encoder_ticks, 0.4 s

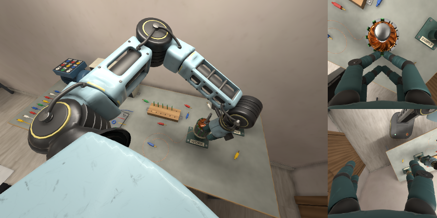R joints 24 143 5 92 -34 115 95, 273 -389 589, 0 0 -100, 0 100 0, 112, tips 19 -66 131, 19 66 131, -19 66 131, -19 -66 131. L joints 101 19 -111 108 -91 78 53, 404 42 166, 9 14 -99, 82 -58 0, 3, tips 19 9 131, 19 -10 132, -19 -7 131, -19 5 131. Torso joints 778. Base. Head 42 54. Camera 107 48 648, 43 40 -81, 67 -74 0
2324,3680,2101,3095,1660,3359,3134,112,19,-66,131,19,66,131,-19,66,131,-19,-66,131,3193,2259,783,3273,1008,2932,2651,3,19,9,131,19,-10,132,-19,-7,131,-19,5,131,778,0,0,2048,2527,2663

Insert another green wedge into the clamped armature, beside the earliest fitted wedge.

2324,3680,2101,3095,1660,3359,3134,112,19,-66,131,19,66,131,-19,66,131,-19,-66,131,3194,2259,783,3273,1008,2932,2651,16,18,16,131,19,-17,131,-19,-15,131,-19,15,131,778,0,0,2048,2526,2662
